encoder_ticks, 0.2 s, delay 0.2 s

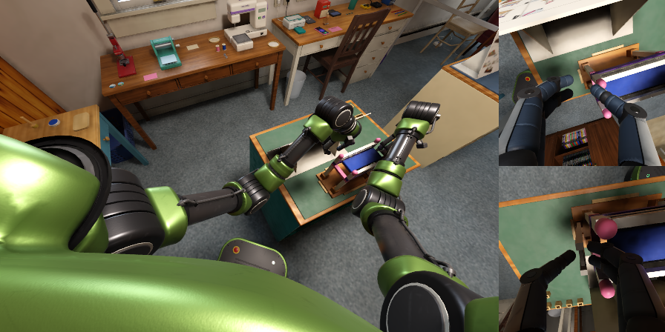R joints 15 40 73 -22 -82 -147, 702 -429 200, -3 3 -100, -63 78 4, 17, tips 0 -18 145, 12 16 147, -12 17 146. L joints -36 35 93 21 -84 151, 574 -182 270, 12 -9 -99, 35 -93 13, 25, tips 0 22 145, 12 -21 147, -12 -20 147. Torso joints 627. Base. Camera 98 17 835, 47 15 -87, 30 -96 0
2221,2509,2876,1803,1118,375,17,0,-18,145,12,16,147,-12,17,146,1640,2446,3105,2281,1090,3770,25,0,22,145,12,-21,147,-12,-20,147,627,0,0,2048

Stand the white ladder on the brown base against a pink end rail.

2221,2521,2889,1804,1094,365,21,0,-21,145,12,20,146,-12,19,146,1641,2430,3150,2282,1089,3770,42,0,32,145,12,-31,146,-12,-31,146,627,0,0,2048
